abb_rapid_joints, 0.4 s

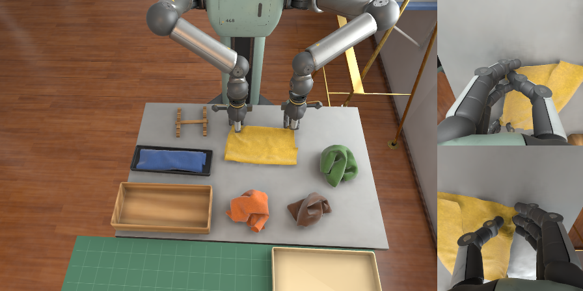R joints 113 8 -122 102 -58 18 -4, 482 -19 799, -3 0 -100, -100 -9 3, 15, tips 0 -20 145, 23 16 147, 0 13 147, -23 16 147. L joints 113 38 -120 114 -69 9 -17, 490 200 817, 2 1 -100, 100 0 2, 0, tips 0 4 143, 23 8 143, 0 -11 150, -23 3 143. Torso joints 607. Base. Camera 1269 -16 1870, -54 -6 -84, -5 100 -4
T_ROB_R: MoveAbsJ [113.0,8.1,-122.2,101.5,-57.7,18.4,-3.7], vmax, fine, tool0;
T_ROB_R: g_MoveTo 15.5;
T_ROB_R: Set_thumb [0.0,-19.9,144.6];
T_ROB_R: Set_index [23.0,16.0,146.5];
T_ROB_R: Set_middle [0.0,13.2,147.0];
T_ROB_R: Set_ring [-23.0,15.6,146.8];
T_ROB_L: MoveAbsJ [112.9,38.1,-119.7,113.8,-69.3,8.8,-17.2], vmax, fine, tool0;
T_ROB_L: g_MoveTo 0.0;
T_ROB_L: Set_thumb [0.0,3.6,143.4];
T_ROB_L: Set_index [23.0,7.7,142.9];
T_ROB_L: Set_middle [0.0,-10.9,149.9];
T_ROB_L: Set_ring [-23.0,3.2,142.8];
Set_torso [607.4];
Set_base [0.0,0.0,0.0];

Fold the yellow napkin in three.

T_ROB_R: MoveAbsJ [112.6,7.9,-122.5,100.5,-57.7,18.8,-4.3], vmax, fine, tool0;
T_ROB_R: g_MoveTo 0.6;
T_ROB_R: Set_thumb [0.0,-13.4,145.0];
T_ROB_R: Set_index [23.0,8.2,146.6];
T_ROB_R: Set_middle [0.0,4.0,146.7];
T_ROB_R: Set_ring [-23.0,6.7,146.9];
T_ROB_L: Set_thumb [0.0,-8.5,137.2];
T_ROB_L: Set_index [23.0,7.2,143.3];
T_ROB_L: Set_middle [0.0,6.1,142.8];
T_ROB_L: Set_ring [-23.0,3.9,143.1];
